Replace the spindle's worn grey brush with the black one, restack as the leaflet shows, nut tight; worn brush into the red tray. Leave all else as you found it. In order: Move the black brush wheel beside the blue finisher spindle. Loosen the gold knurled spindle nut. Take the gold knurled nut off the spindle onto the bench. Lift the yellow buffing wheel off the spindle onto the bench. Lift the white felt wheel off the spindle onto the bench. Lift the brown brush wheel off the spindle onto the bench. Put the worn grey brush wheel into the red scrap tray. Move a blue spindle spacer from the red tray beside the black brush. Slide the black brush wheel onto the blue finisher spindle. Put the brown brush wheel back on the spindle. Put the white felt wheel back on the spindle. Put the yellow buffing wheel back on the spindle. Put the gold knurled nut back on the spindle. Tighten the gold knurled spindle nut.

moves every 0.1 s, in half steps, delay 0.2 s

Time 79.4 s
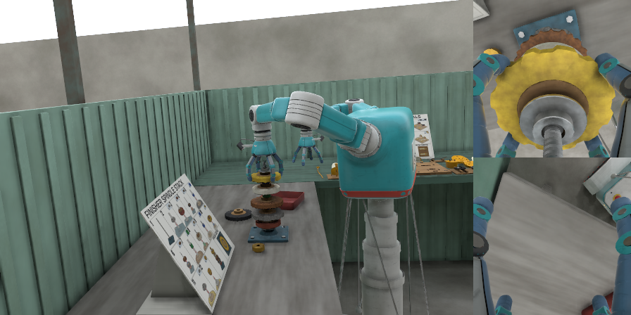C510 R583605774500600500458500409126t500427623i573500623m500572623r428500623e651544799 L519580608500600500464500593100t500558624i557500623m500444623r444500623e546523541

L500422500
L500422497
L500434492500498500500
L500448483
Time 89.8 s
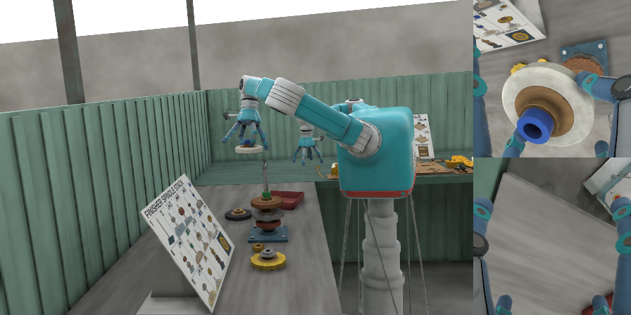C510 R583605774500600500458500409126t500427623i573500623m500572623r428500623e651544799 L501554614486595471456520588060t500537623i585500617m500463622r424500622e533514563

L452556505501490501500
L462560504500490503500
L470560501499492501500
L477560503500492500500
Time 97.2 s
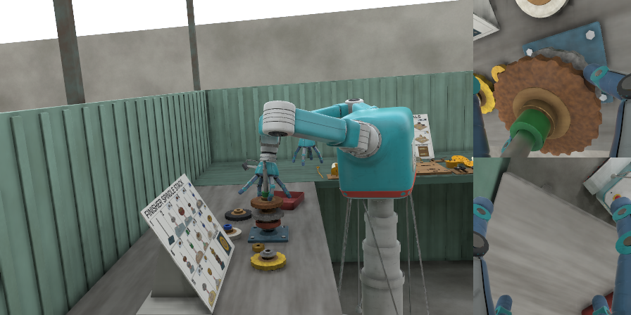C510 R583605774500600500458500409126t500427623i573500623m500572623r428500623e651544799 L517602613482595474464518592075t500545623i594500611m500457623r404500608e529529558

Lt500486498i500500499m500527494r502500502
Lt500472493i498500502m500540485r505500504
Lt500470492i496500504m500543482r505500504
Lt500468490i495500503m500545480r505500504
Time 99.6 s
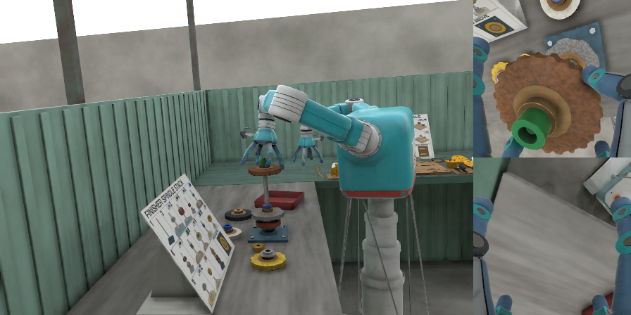C510 R583605774500600500458500409126t500427623i573500623m500572623r428500623e651544799 L517572613482595475464518592069t500544623i576500622m500462623r424500622e536519555

L500464500
L501446501
L504438501
L507442504
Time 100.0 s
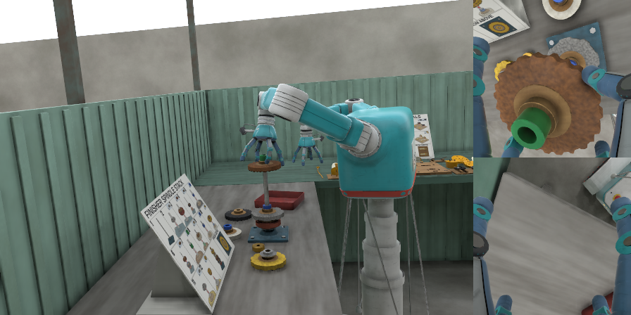C510 R583605774500600500458500409126t500427623i573500623m500572623r428500623e651544799 L517566613482595475464518592069t500544623i576500622m500462623r424500622e537517555

L510454510
L517468523
L525480534
L538494550
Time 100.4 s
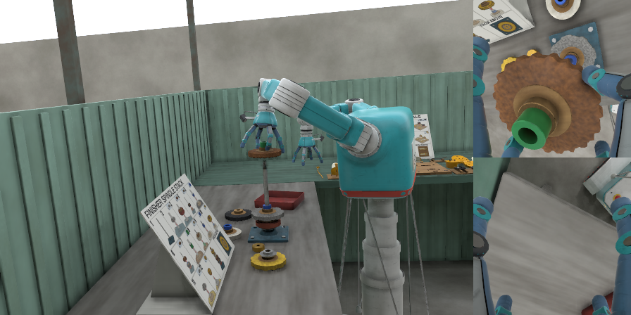C510 R583605774500600500458500409126t500427623i573500623m500572623r428500623e651543799 L520556615482595475465518592069t500544623i576500622m500462623r424500622e537513558

L549506561e484476558
L553522568e483476571
L555536570
L549550564
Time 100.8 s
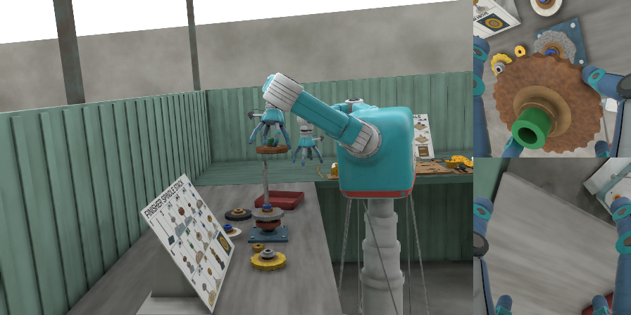C510 R583605774500600500458500409126t500427623i573500623m500572623r428500623e651544799 L529558628482595475465518592069t500544623i576500622m500462623r424500622e533509570

L543558555
L538562544
L531564534500500500500
L522564526
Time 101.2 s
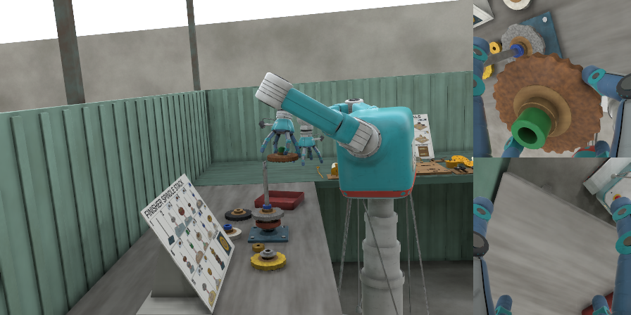C510 R583605774500600500458500409126t500427623i573500623m500572623r428500623e651544799 L538570641482595475465518592069t500544623i576500622m500462623r424500622e528510586

L518564521e484522544
L517564517e486524540
L514562514e486530537
L510562510e486534534
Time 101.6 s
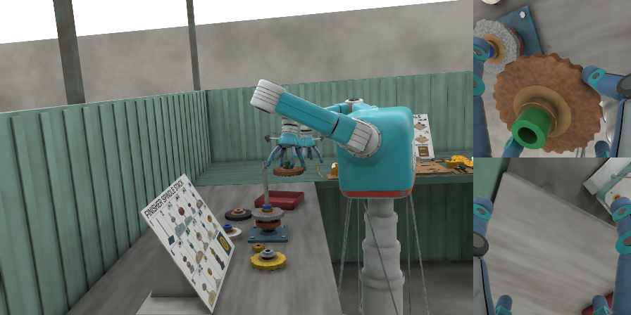C510 R583605774500600500458500409126t500427623i573500623m500572623r428500623e651543799 L542585646482595474464518592069t500544623i576500622m500462623r424500622e524515596

L508562509e487534532
L508564506
L508564506
L507560504
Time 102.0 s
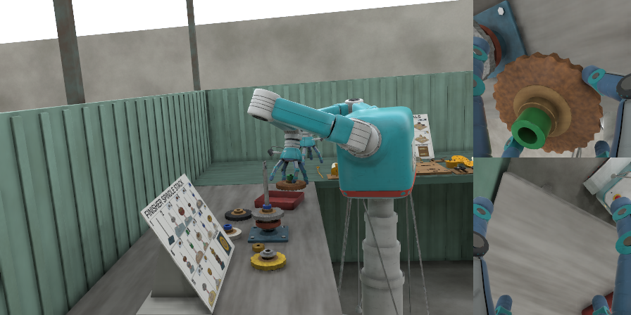C510 R583605774500600500458500409126t500427623i573500623m500572623r428500623e651544799 L544600648482595474464518592069t500544623i576500622m500462623r424500622e521523603

L504556501
L503546500
L503534500
L501516501
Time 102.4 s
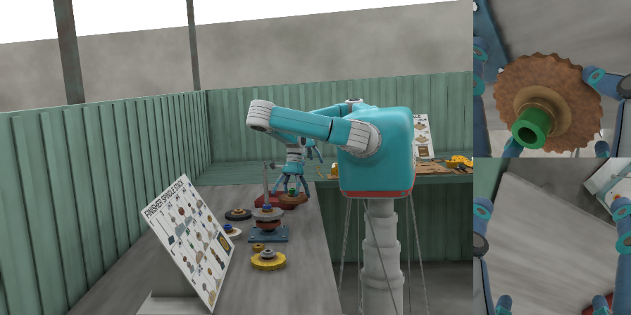C510 R583605774500600500458500409126t500427623i573500623m500572623r428500623e651544799 L544613649482595474464518592069t500544623i576500622m500462623r424500622e519531608

hold
hold
hold
L501512499500500497500
L501530499501500496500
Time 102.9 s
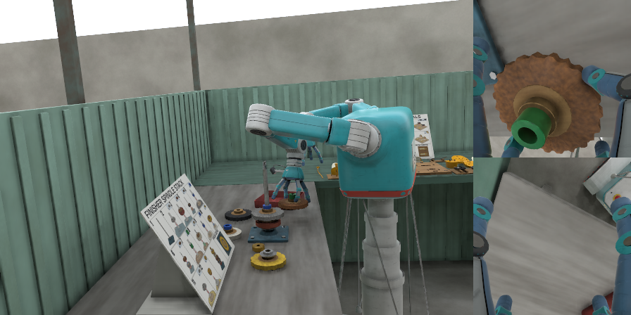C510 R583605774500600500458500409126t500427623i573500623m500572623r428500623e651544799 L544615649482595475464518592069t500544623i576500622m500462623r424500622e519533609

L500546497503498494500
L499554499503498492500e494540500
L500548497503498492500e496534499
L501534499
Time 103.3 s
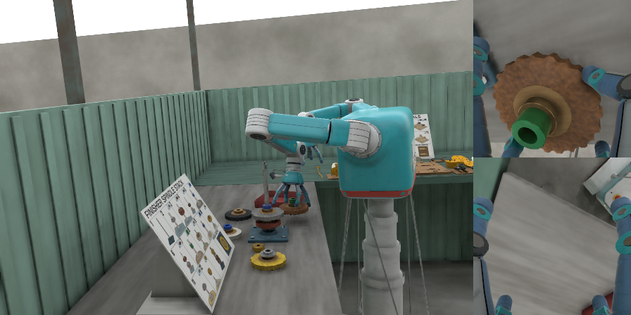C510 R583605774500600500458500409126t500427623i573500623m500572623r428500623e651544799 L544623649486596476464518592069t500544623i576500622m500462623r424500622e517540609

L500516500
hold
hold
hold
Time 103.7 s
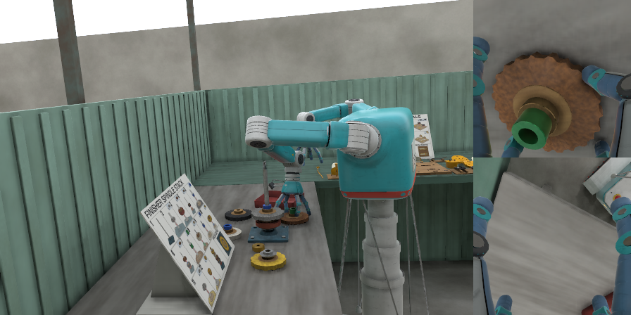C510 R583605774500600500458500409126t500427623i573500623m500572623r428500623e651544799 L544630649489597477464518592069t500544623i576500622m500462623r424500622e517544609

L501500499
L501502499
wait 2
Lt500484497m500524493
Lt500500499m500501500
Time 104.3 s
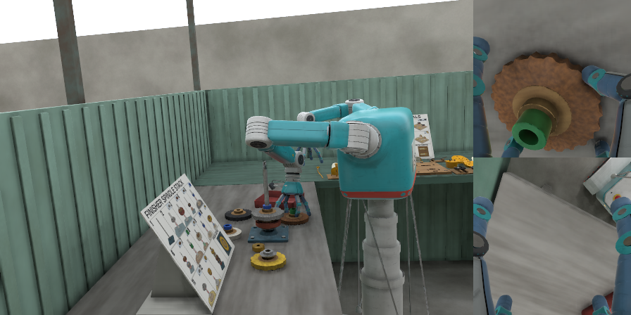C510 R583605774500600500458500409126t500427623i573500623m500572623r428500623e651544799 L544630649488597477464518592069t500544623i576500622m500462622r424500622e517544609

L501498499t500502500m500499500
Lt500502500m500498500
L501496499t500503500m500497500
L501490499t500507500i506500497m500490500r494500497
L500472500t500515500i513500493m500483500r488500493
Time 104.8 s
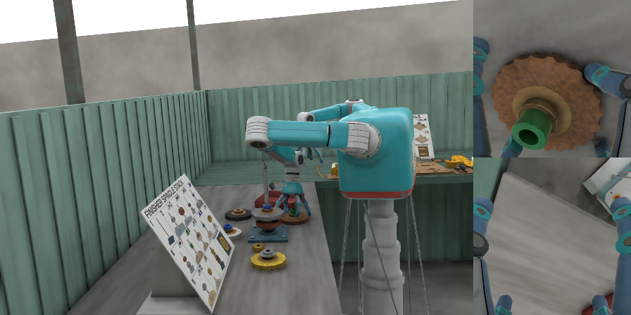C510 R583605774500600500458500409126t500427623i573500623m500572623r428500623e651544799 L544630649489597477464518592075t500547622i576500622m500459623r424500622e517544608

L500448500t500510500i514500492
L500412500t500504500i513500492m500491500r489500493
L499382499i509500493r490500493
L496368496499500501500i507500495r492500494e520412466
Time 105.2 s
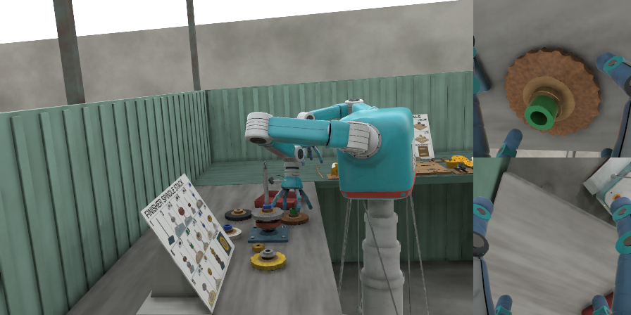C510 R583605774500600500458500409126t500427623i573500623m500572623r428500623e651544799 L544619649488597477464518592102t500559623i589500614m500444623r412500615e517536606

L494364491e526412461
L490364487499500501500
L483368480499500501500i501500499
L476370470499500504500r499500499
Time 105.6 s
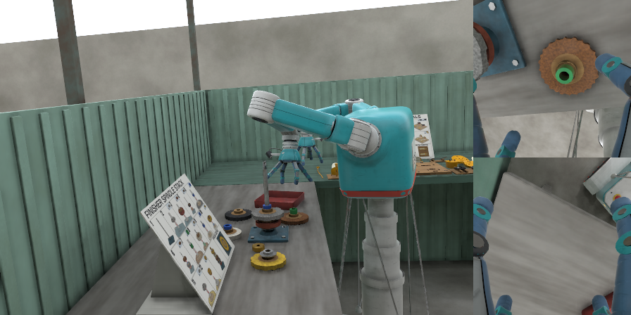C510 R583605774500600500458500409126t500427623i573500623m500572623r428500623e651544799 L542590647488596477464518592102t500558623i595500610m500443623r405500609e523518596

L471374462
L461386446497502503500
L448402430497502503500r499500499e534482415
L435428412499500504500e535498407
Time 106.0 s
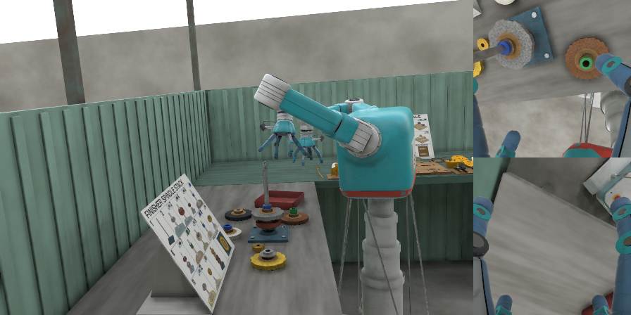C510 R583605774500600500458500409126t500427623i573500623m500572623r428500623e651544799 L536563638485596476465518592102t500558623i595500610m500443623r405500610e529509581

L430454403499500504500
L437488411497500503500
L448518428497500503500
L468552456
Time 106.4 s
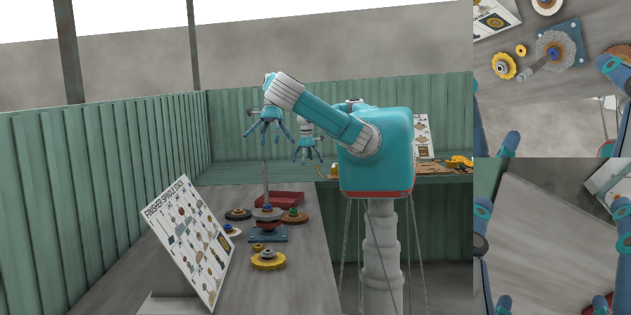C510 R583605774500600500458500409126t500427623i573500623m500572623r428500623e651544799 L522554619484596475464518592102t500558623i595500610m500443623r405500610e536511561

L487580479
L497606491e489530491
L501624499e482534501
L503630500e476540507
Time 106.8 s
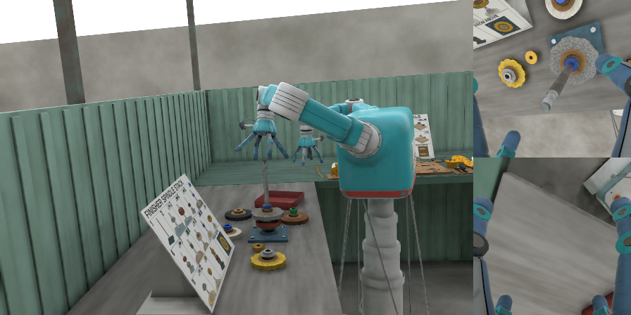C510 R583605774500600500458500409126t500427623i573500623m500572623r428500623e651544799 L517570612483595474464518591102t500558623i595500610m500443623r405500610e536518555

L504624499e473544513
L504596499e477536511
L503564500e483528511
L503530500e493514504
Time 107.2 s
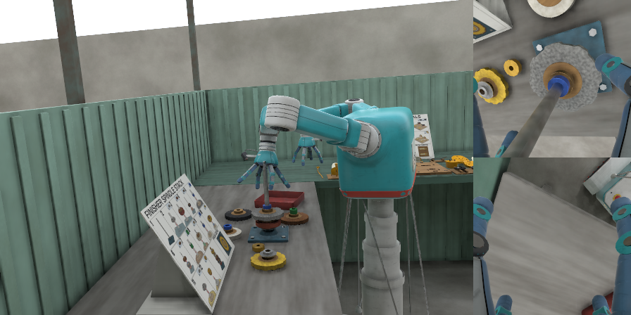C510 R583605774500600500458500409126t500427623i573500623m500572623r428500623e651544799 L517597612483595474464519591102t500558623i595500610m500443623r405500610e530527557

L501508499
hold
hold
L500520500t500495500m500505500
L499542501t500487500m500512500
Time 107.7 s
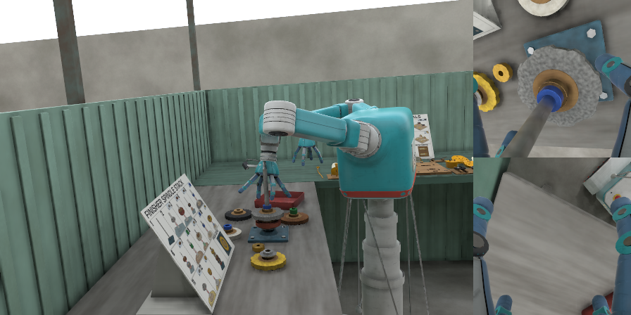C510 R583605774500600500458500409126t500427623i573500623m500572623r428500623e651544799 L517601612482595474464518591102t500558623i595500610m500443623r405500610e529529558

L499550501500502500500m500512500
L501544501m500512500
L503528500t500496500m500512500
L501514499t500506501m500503500r499500499
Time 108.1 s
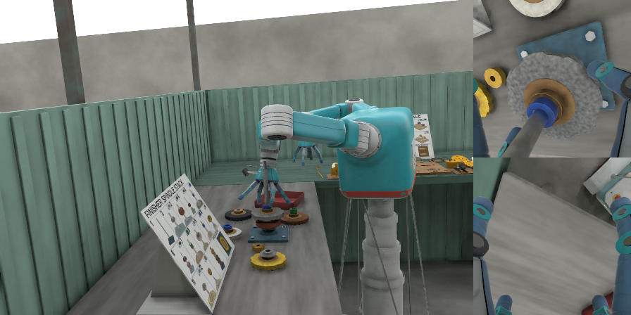C510 R583605774500600500458500409126t500427623i573500623m500572623r428500623e651544799 L517610613482595474465518592080t500546623i595500610m500453623r405500610e527534560

Lt500495500i499500500m500516497r501500500
Lt500482497i497500502m500531490r503500502
Lt500472493i495500504m500541483r505500504
Li495500504m500539485r505500504
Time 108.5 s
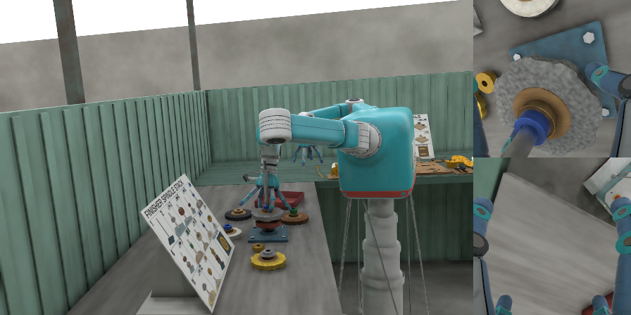C510 R583605774500600500458500409126t500427623i573500623m500572623r428500623e651544799 L517612613482595474465519592074t500546623i594500611m500459622r407500611e526535560

Lt500468490i497500502m500543480r503500502
Li498500502m500544480r502500502
hold
Li499500500r502500501
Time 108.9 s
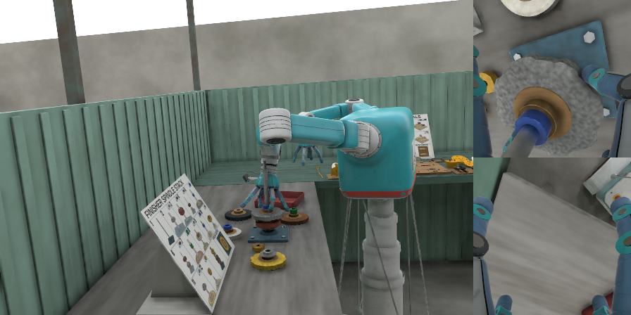C510 R583605774500600500458500409126t500427623i573500623m500572623r428500623e651544799 L517613613482595474465519592070t500544623i586500617m500461622r413500616e526535560

hold
Lt500470491i498500501
Li495500503m500544480
hold
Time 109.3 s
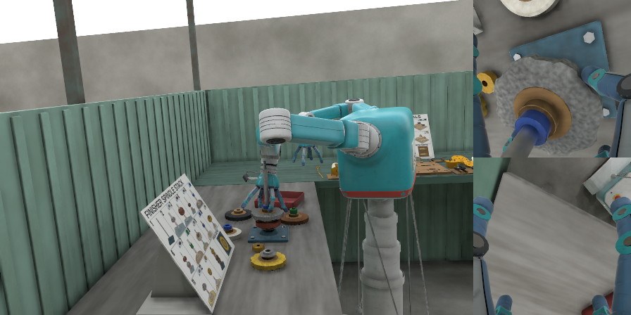C510 R583605774500600500458500409126t500427623i573500623m500572623r428500623e651544799 L517613613482595474465519592070t500544623i584500618m500460622r419500620e526535560

L500498500
L501486499
L501468499
L503446500
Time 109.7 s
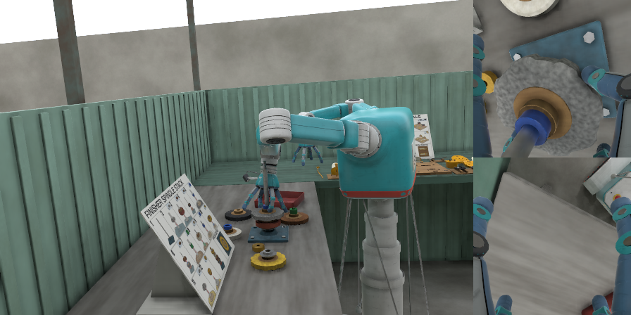C510 R583605774500600500458500409126t500427623i573500623m500572623r428500623e651544799 L517612613482595474465519592070t500544623i580500620m500461622r420500620e526534560

L503428500e517466489
L501412499e523458486
L501400499e524460485
L501394499e524462487
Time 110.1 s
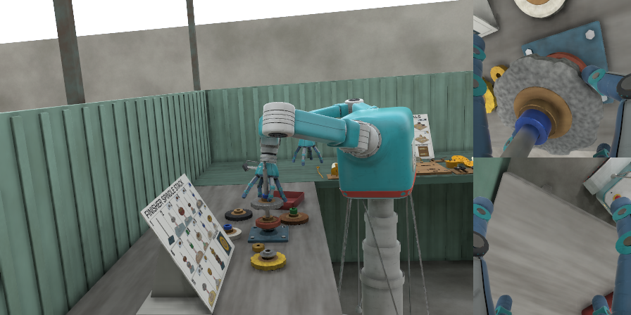C510 R583605774500600500458500409126t500427623i573500623m500572623r428500623e651544799 L517598613482595475465518592070t500544623i579500621m500461622r420500620e530527557

L501392499e523464492
L501394499e521466493
L500396500
L500406500
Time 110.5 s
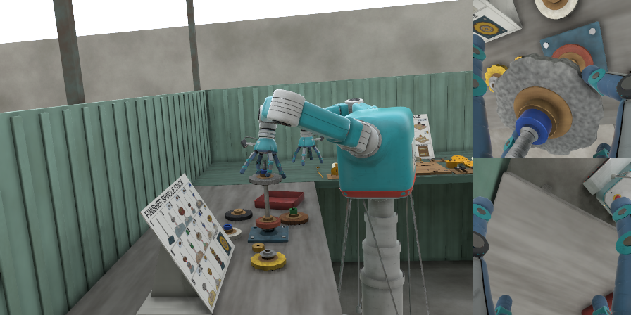C510 R583605774500600500458500409126t500427623i573500623m500572623r428500623e651544799 L517575612482595475465518592069t500544623i579500621m500462622r420500620e536519555

L500420500
L501438507
L506452517
L510464533
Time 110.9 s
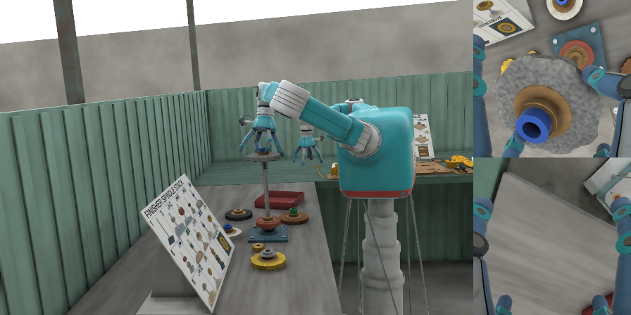C510 R583605774500600500458500409126t500427623i573500623m500572623r428500623e651544799 L518558613483595475465518592069t500544623i579500621m500462622r420500620e537515556

L512476547
L517486565e481476561
L521494581e480474576
L525500593e480476590
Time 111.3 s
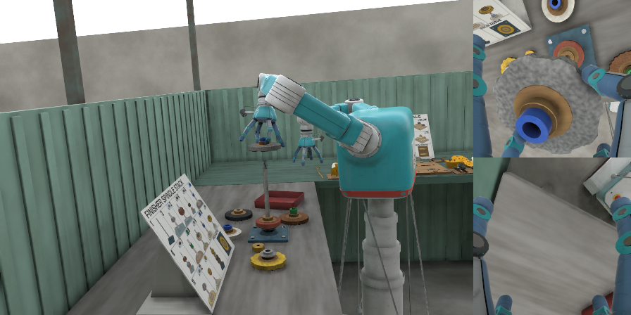C510 R583605774500600500458500409126t500427623i573500623m500572623r428500623e651544799 L520552623483595475465518592069t500544623i579500621m500462622r420500620e534510565

L528506599e489468598
L528508599e498470600
L528508599e498482600
L528514599
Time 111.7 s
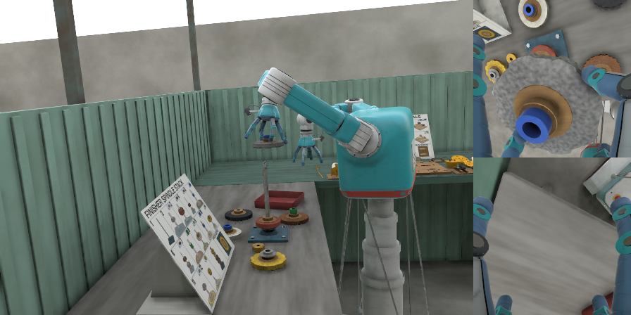C510 R583605774500600500458500409126t500427623i573500623m500572623r428500623e651544799 L525554644483595474465518592069t500544623i579500621m500462622r420500620e532504586

L526518601501500501500
L526524598
L526528595
L525534593
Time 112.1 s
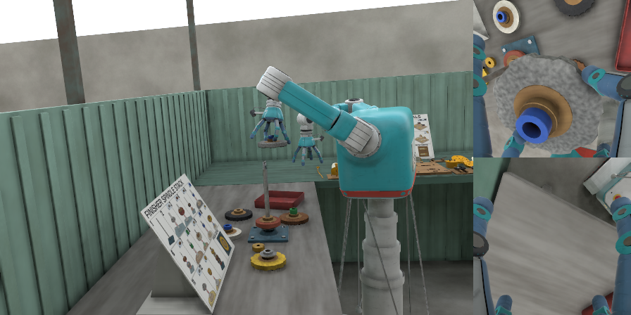C510 R583605774500600500458500409126t500427623i573500623m500572623r428500623e651544799 L531558666482595474465518592069t500544623i579500621m500462622r420500620e532504609

L525540591
L525550588500502500500
L522558582
L521566575
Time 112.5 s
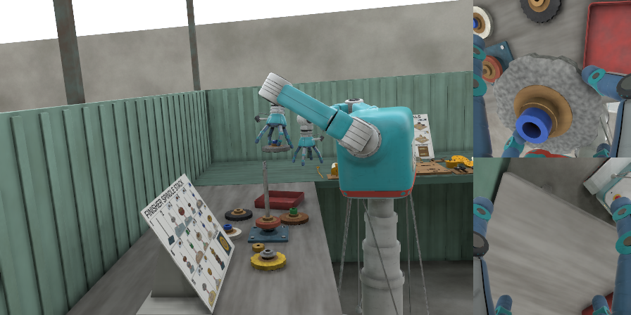C510 R583605774500600500458500409126t500427623i573500623m500572623r428500623e651544799 L535567687482595474465519592069t500544623i579500621m500462622r420500620e535511630

L519574565501500501500
L518582555e524548561
L515588547
L513590535
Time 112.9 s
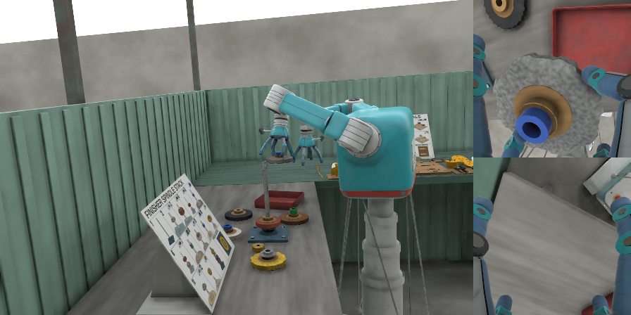C510 R583605774500600500458500409126t500427623i573500623m500572623r428500623e651544799 L539584702482595474465519592069t500544623i579500621m500462622r420500620e540522645

L510590524
L506578514501502501500e498560518
L504564507e497550511
L503548503e501530507
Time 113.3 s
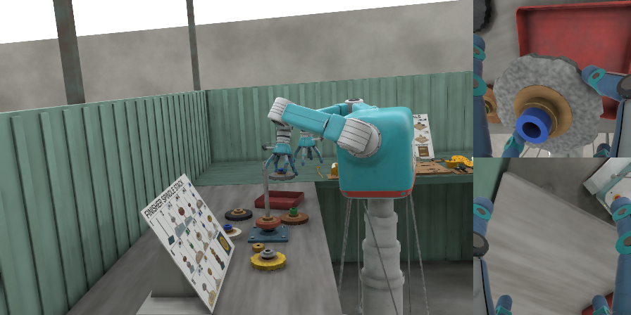C510 R583605774500600500458500409126t500427623i573500623m500572623r428500623e651543799 L541604708482595474466518592069t500544623i579500621m500462622r420500620e542535653

L503532500e501520504
L503514500
L501502499
hold
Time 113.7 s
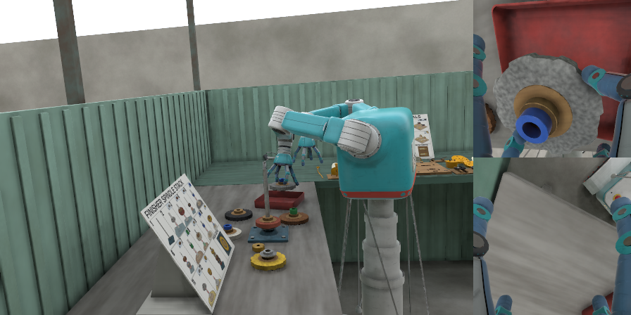C510 R583605774500600500458500409126t500427623i573500623m500572623r428500623e651544799 L541612709481595475466518592069t500544623i579500621m500462622r420500620e542540654

hold
L500512494
L499530493500498497500
L499542493503498494500
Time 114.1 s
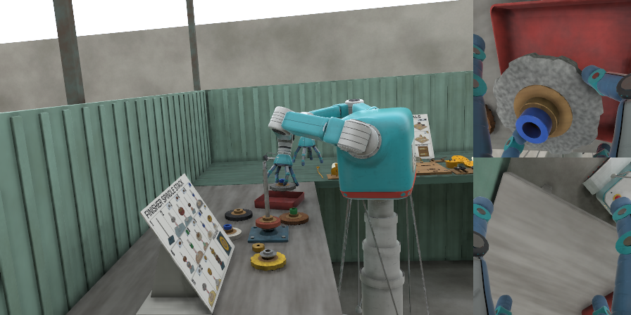C510 R583605774500600500458500409126t500427623i573500623m500572623r428500623e651544799 L541613708481595475466518592069t500544623i579500621m500462622r419500620e542540654

L497548494504498493500
L499548496503498492500
L500544497501498493500
L501534499
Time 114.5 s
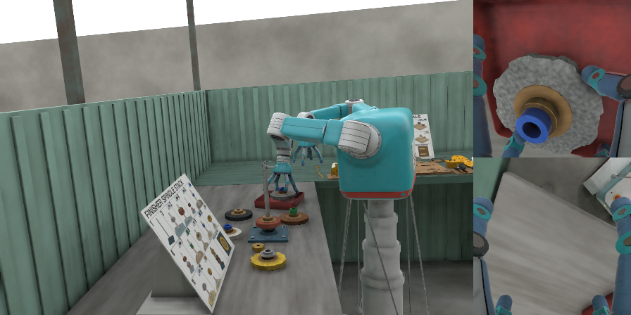C510 R583605774500600500458500409126t500427623i573500623m500572623r428500623e651544799 L540624707487596476465518592069t500544623i579500621m500462622r419500620e540547653

L501522499501500499500
L501508499
L501506499
hold
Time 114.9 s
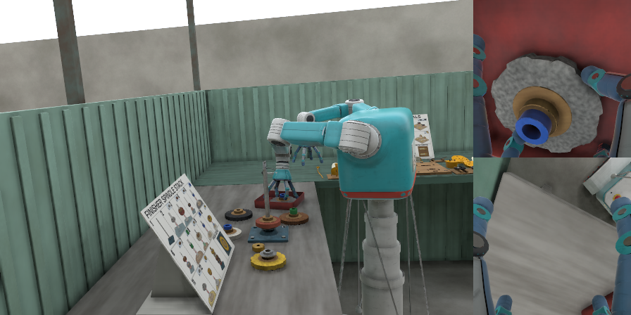C510 R583605774500600500458500409126t500427623i573500623m500572623r428500623e651544799 L540629707488597477465517592069t500543622i579500621m500461622r419500620e540551653

hold
Lt500477495m500535487r497500498
L501504499t500492499m500513498r499500499
Lt500501500m500499500r499500500
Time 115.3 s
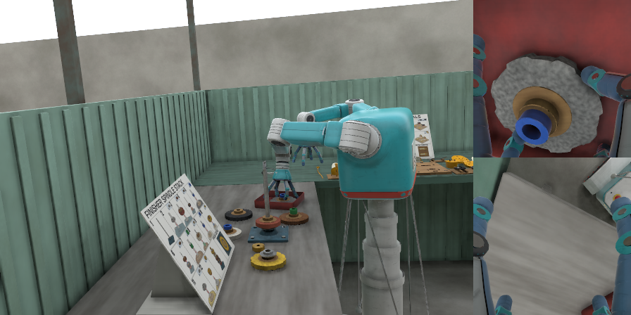C510 R583605774500600500458500409126t500427623i573500623m500572623r428500623e651544799 L540629707488597477465517592069t500543622i579500621m500461622r419500620e540551653

L501502499t500502500m500498500r499500500
L501500499t500503500m500498500
L501494499t500504500m500497500
L501474499t500508500i508500495m500490500r494500496
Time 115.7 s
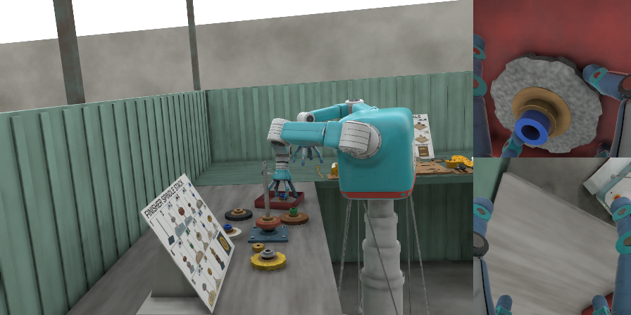C510 R583605774500600500458500409126t500427623i573500623m500572623r428500623e651544799 L540629707489597477465518592074t500546622i579500621m500458622r420500620e540551653

L501450499t500505501i512500492m500490501r489500493
L501420496503500500500t500502501i513500491m500493501r490500494
L501404493507498496500i509500493m500498500r488500491
L503426486520498489500i507500495
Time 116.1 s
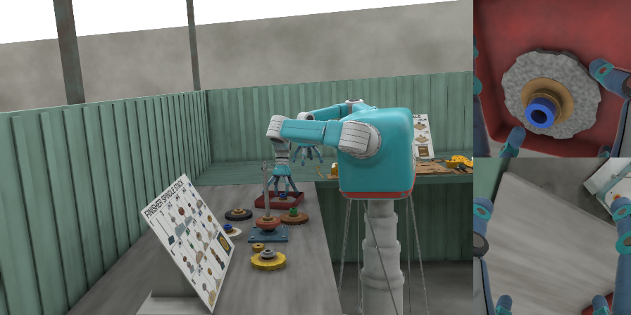C510 R583605774500600500458500409126t500427623i573500623m500572623r428500623e651544799 L540619707489597478465517592089t500552623i589500614m500449623r414500617e538544651

L504464476530498485500t500499500
L507500476527498485500r496500496
L507520482520498489500i502500499
L506518492511498494500
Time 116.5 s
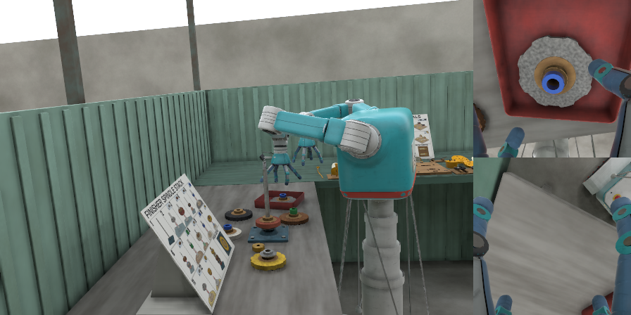C510 R583605774500600500458500409126t500427623i573500623m500572623r428500623e651544799 L541611703498600495465504594088t500551623i595500609m500449623r406500610e529538638

hold
hold
hold
L501520501t500492500m500509500
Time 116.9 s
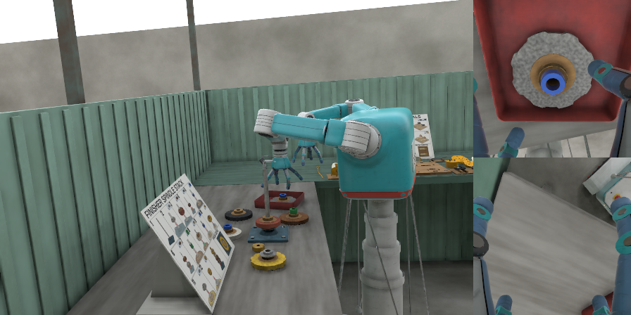C510 R583605774500600500458500409126t500427623i573500623m500572623r428500623e651544799 L541613702500600500464500593088t500551623i595500610m500449623r404500608e527539635

L500540503t500489500m500513500
L500546500t500490500m500513500
L500540500t500490500m500512500
L501528499t500488500m500512500
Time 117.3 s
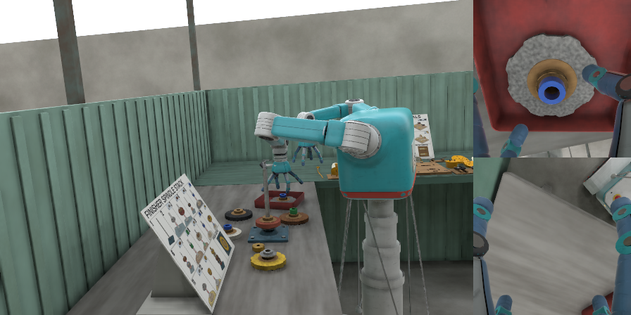C510 R583605774500600500458500409126t500427623i573500623m500572623r428500623e651544799 L541620703500600500464500593068t500541623i595500610m500460623r404500608e527543636

L501512499t500488500m500512500
Lt500487500m500512500
Lt500487500m500512500
Lt500494500m500504500
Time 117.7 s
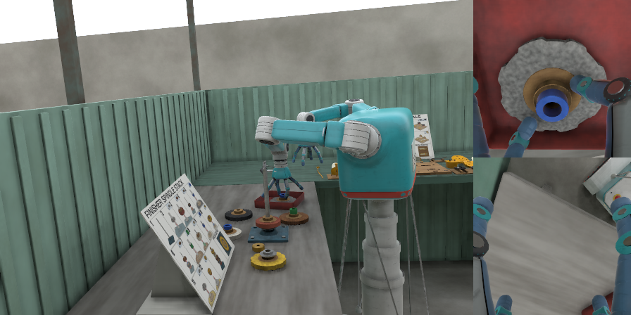C510 R583605774500600500458500409126t500427623i573500623m500572623r428500623e651544799 L541625703500600500464500593041t500528623i595500610m500473623r404500608e527546637

L500498500t500491496i500500499m500512495r501500501
Lt500496500i502500498m500503500r499500500
Lt500494498i501500499m500508497r500500501
Lt500485492i500500499m500521489r503500503
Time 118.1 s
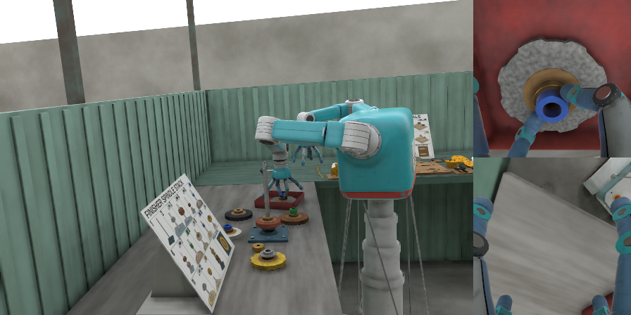C510 R583605774500600500458500409126t500427623i573500623m500572623r428500623e651544799 L541625703500600500464500593025t500519622i593500611m500481622r404500609e527546637

Lt500476484i497500502m500533476r505500504
Lt500478485i495500504m500531478r507500506
Lt500479487i496500503m500531479r507500505
Li497500502m500531480r505500503
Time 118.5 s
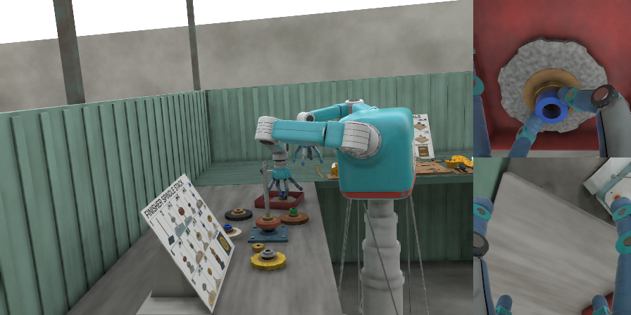C510 R583605774500600500458500409126t500427623i573500623m500572623r428500623e651544799 L541625703500600500464500593021t500516622i589500615m500482621r409500613e527546637

Lm500531479r503500502
Lr505500503
Li501500499r506500503
hold
